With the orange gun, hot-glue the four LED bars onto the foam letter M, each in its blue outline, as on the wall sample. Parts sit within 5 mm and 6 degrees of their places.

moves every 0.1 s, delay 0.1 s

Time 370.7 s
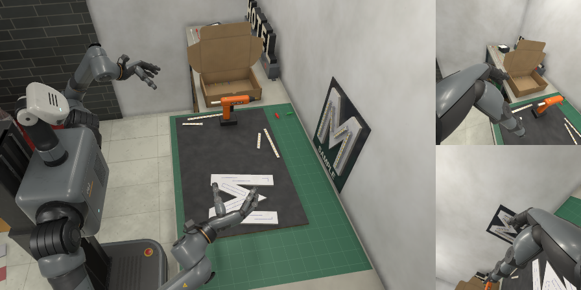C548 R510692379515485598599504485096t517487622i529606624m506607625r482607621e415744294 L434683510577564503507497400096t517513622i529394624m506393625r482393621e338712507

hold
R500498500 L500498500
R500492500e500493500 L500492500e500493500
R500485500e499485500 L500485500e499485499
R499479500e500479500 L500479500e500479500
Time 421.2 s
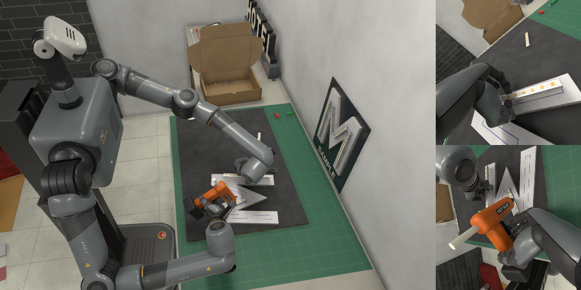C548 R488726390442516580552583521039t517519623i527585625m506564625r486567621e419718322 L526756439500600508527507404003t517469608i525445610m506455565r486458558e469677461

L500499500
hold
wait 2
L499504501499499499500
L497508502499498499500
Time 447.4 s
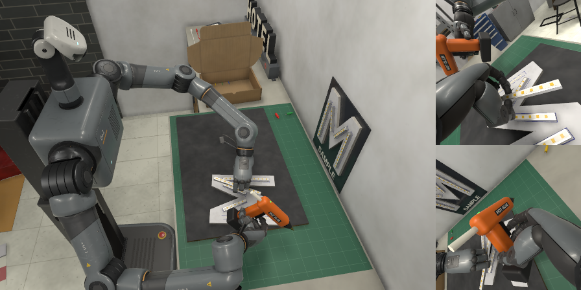C548 R524721372495534594580558483039t517519624i527585625m506564626r486566621e422717322 L519746415497600493502507600002t517469607i525445609m506455564r486457557e463681504

R509506475494510484500i501494500m500493497e481508504 L517514456499483498500
R508506477495508486500e484509506 L514517461500485499500
R507505482496506489500 L511517472500489499500
R506504487497504493500 L506515484500494499500
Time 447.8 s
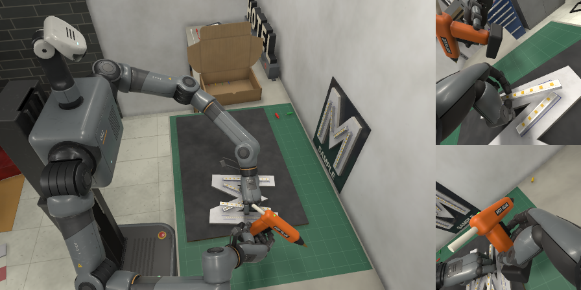C548 R529724361515541590587538468039t517518624i527584625m506563625r486566621e415720323 L526753397500600493479507597002t517469607i525445609m506455564r486457557e467684489

R502501495499502497500 L502508493
R500499500500501499500 L500502499500499499500
hold
L499499501500500499500
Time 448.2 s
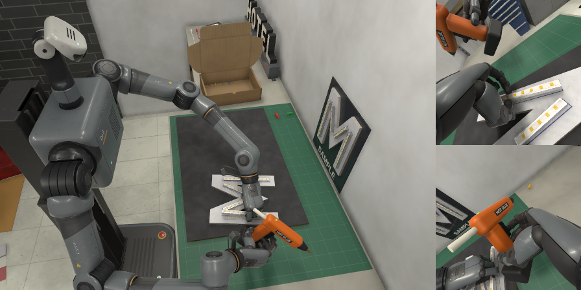C548 R530726359519542589587534465039t517518624i527584625m506563625r486566621e413721324 L527756394501600493475507596002t517469607i525445609m506455564r486457557e467686484

hold
L500500500
hold
L500500500500498500500
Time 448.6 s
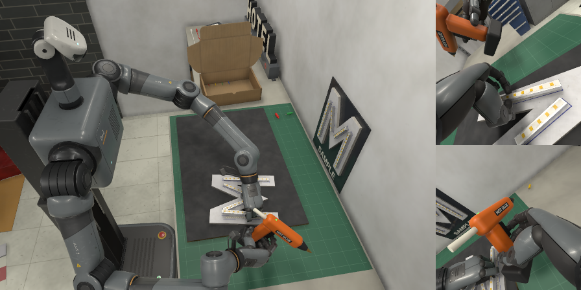C548 R530726359519542589587534465039t517518624i527584625m506563625r486566621e413721324 L527756394501600493475507597002t517469607i525445609m506455564r486457557e467686484

L500502499500497499500
L500504498500497499500
L500507498500497499500
L501509498
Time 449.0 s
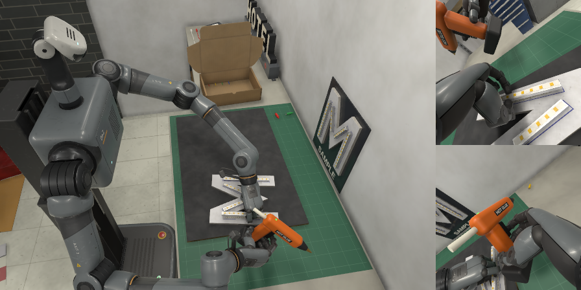C548 R530725359519542589587534465039t517518624i527584625m506563625r486566621e413721324 L527758394503600493471508595002t517469607i525445609m506455564r486457557e467686484

L500510499
L499508499
L500505500
hold
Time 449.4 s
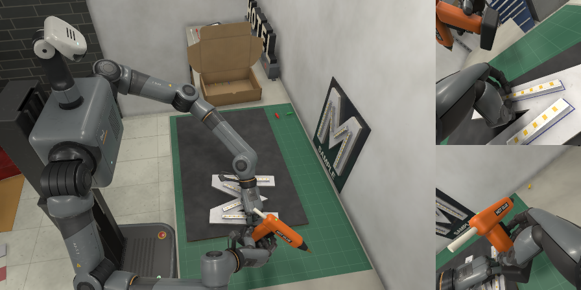C548 R530725359519542589587534465039t517518624i527584625m506563625r486566621e413721324 L528761393503600493470508595002t517469607i525445609m506455564r486457557e467688482

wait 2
Lt501498500i500503499
L499501500t500499500i500501500
L499500500t500501500i500499500
Lt500502500i500498500
Lt500503500i500498500
Lt500503500i500497500
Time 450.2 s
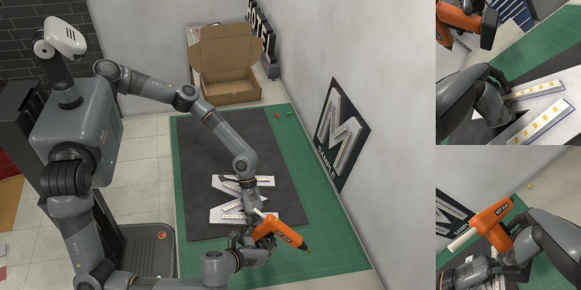C548 R530726359519542589587534465039t517518624i527584625m506563625r486566621e413721324 L528761393503600493470508595005t517470607i525443610m506455564r486457557e467688482

Lt500508501i501491500m500501503r500501503
Li501492499m500500506r500502506
Lt501507501m500500506r500502506
L500500501t501504501m500500506r500501505
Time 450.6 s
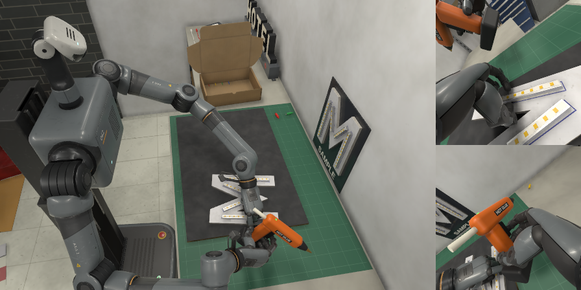C548 R530725359519542589587534465039t517518624i527584625m506563625r486566621e413721324 L528761393503600493470508595014t517476607i526436609m506456568r487459560e467688482

L500498501m500501505r500500504
L499494502t500501501
L497484504t500499501
L494474508t500496500
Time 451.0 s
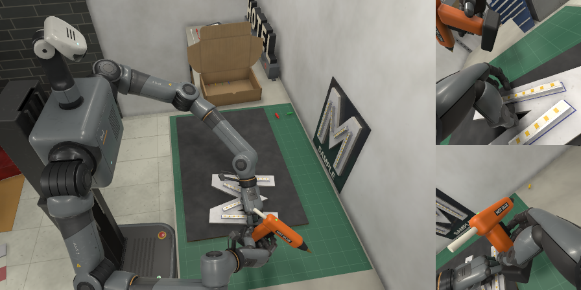C548 R530726359519542589587534465039t517518624i527584625m506563625r486566621e413721324 L528760393503600493470508595018t518479608i526434609m506456574r487459566e467687483

L488466517t500495499
L483462527499500498500t500502499i501494500
L479464533498499494500t500509500i501489500
L476468536496498492500e485467552
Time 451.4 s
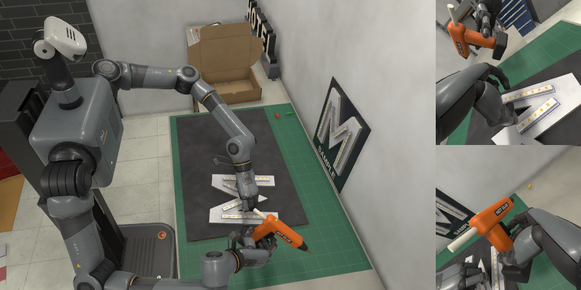C548 R530726359519541589587534465039t517518624i527584625m506563625r486566621e413721324 L522745402506599492470510595018t518478607i526430609m506457575r487459566e468677496

L474470538495498490500e478466552
L473472539495498488500e472470549
L473474539495498488500e467474545
L472475541495497487500e461472543
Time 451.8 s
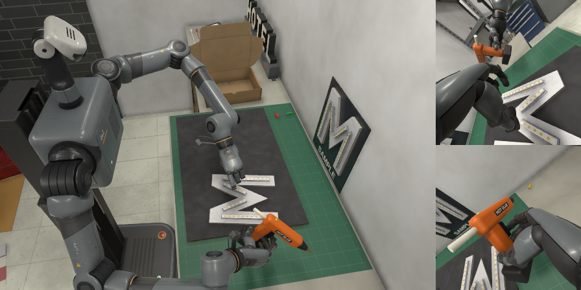C548 R530725359519541589587534465039t517518624i527584625m506563625r486566621e413721324 L512732418524596485470522593028t517485608i527423609m506457575r487459566e459662518

R499499500 L472477540494497486500e456477539
L471479539494497485500e446491540
Rt502509499i501495500m500494498 L472481537494497485500e438506538
L475484534494497485500e438512530
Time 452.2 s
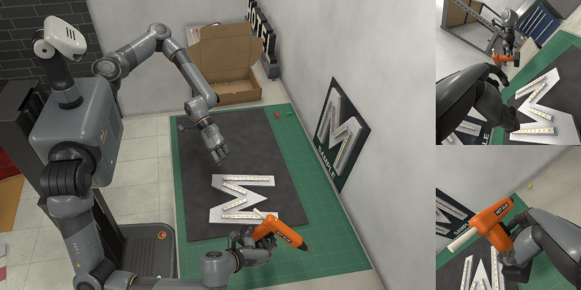C548 R530726359519541589587534465039t517518624i527584625m506563625r486566621e413721324 L503723433542588479471534589028t517485608i527423609m506457575r487459566e439654537

L482490525495497486500
L489495516496498489500
L496498508
L500499502
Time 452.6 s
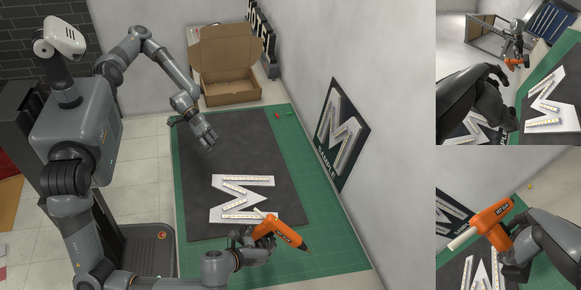C548 R530725359519542589587534465039t518518624i527584625m506563625r486566621e413721324 L495718445560576475476547585028t517485608i527423609m506457575r487459566e417660546

hold
hold
hold
L499500501
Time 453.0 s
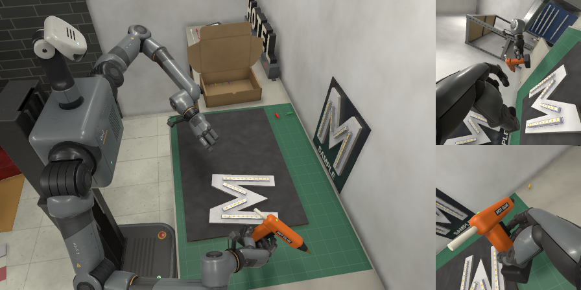C548 R530726359519542589587534465039t518518624i527584625m506563625r486566621e413721324 L495718445560576475476547585028t517485608i527423609m506457575r487459566e416660546

L499500501
L499500501
hold
hold
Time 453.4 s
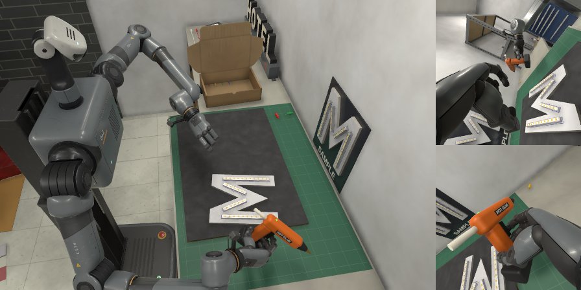C548 R530726359519542589587534465039t518518624i527584625m506563625r486566621e413721324 L495718445560576475476547585028t517485608i527423609m506457575r487459566e416659546

Rt500509499i501495500 B500500501
B499500507
B497500518
B494500531
R499498502 L498500502 B492500543
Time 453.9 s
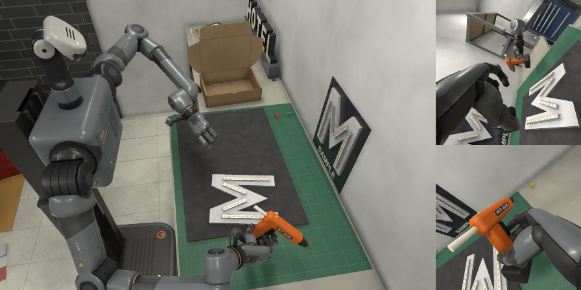C548 R531726362517541589588534467039t517518624i527584625m506563625r486566621e414721325 L494718447561576476474547584028t517485608i527423609m506457575r487459566e413659547

B491500552
R499498502 L498499502500499499500 B490499560
B488499566
R499498501 B487499571
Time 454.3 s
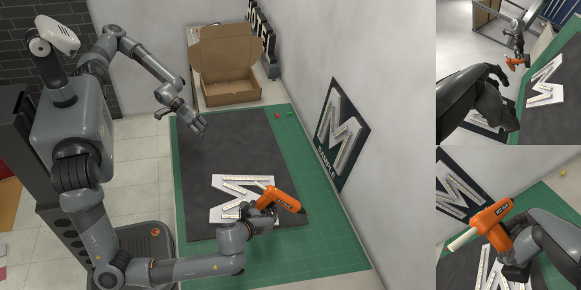C548 R534726389501541591592534483039t517518624i527584625m506563626r486566621e424721330 L482718467564576488460547578028t517485608i527423609m506457575r487459566e389660550

B487499575
B486499579
B486499580
B486499578
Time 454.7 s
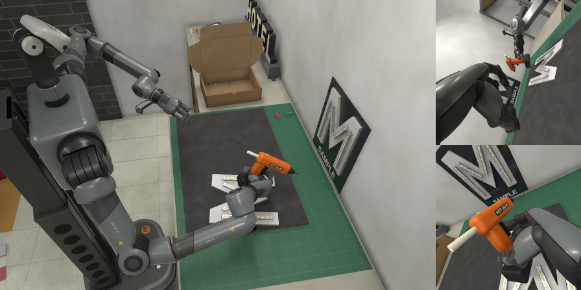C548 R532725419484541589594534502039t517518624i527584625m506563626r486566621e437721341 L466718485566575501445547569028t517485608i527423609m506457575r487459566e353661547

R499499499500500499500 B487499575
B487499570
R500499499 B488499563
B490499556
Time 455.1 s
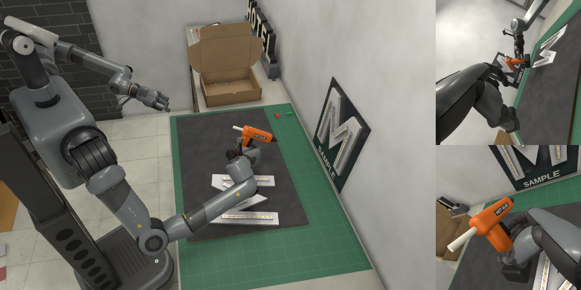C548 R521726456462542582591534525039t517518624i527584625m506563626r486566621e448721355 L440718503564575517430547553028t517485608i527423609m506457575r487459566e319661537

B492499548
R501499499 B493499538
B495499527
L500500499 B497500515
